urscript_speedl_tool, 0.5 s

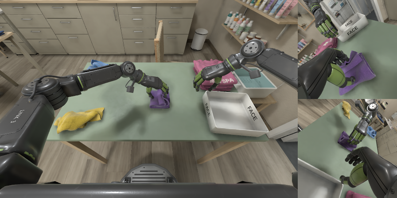R 275 416 388, 0 100 0, -100 0 9, 46, tips 15 16 124, 21 78 125, 4 78 125, -13 78 122, -28 80 110. L 49 483 398, 25 97 -1, -97 25 1, 54, tips 15 -17 124, 21 -84 126, 4 -88 125, -13 -85 122, -27 -86 109. Base. Head 0 52. Camera 520, 0 79 61, 100 0 0

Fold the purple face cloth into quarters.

speedl(in_tool([0.000, 0.000, 0.000, 0.00, 0.00, 0.00]), a=5) # right
rq_move(132) # right
set_thumb([0.000, 0.000, 0.000]) # right
set_index([0.000, 0.000, 0.000]) # right
set_middle([0.000, 0.000, 0.000]) # right
set_ring([0.000, 0.000, 0.000]) # right
set_little([0.000, 0.000, 0.000]) # right
speedl(in_tool([0.000, -0.008, 0.000, 0.01, 0.00, 0.00]), a=5) # left
rq_move(54) # left
set_thumb([0.000, 0.035, 0.000]) # left
set_index([0.000, -0.018, -0.001]) # left
set_middle([0.000, -0.014, 0.000]) # left
set_ring([0.000, -0.023, 0.000]) # left
set_little([0.000, -0.019, -0.004]) # left
set_base([0.000, 0.000, 0.000])
set_head([0.00, 0.00])
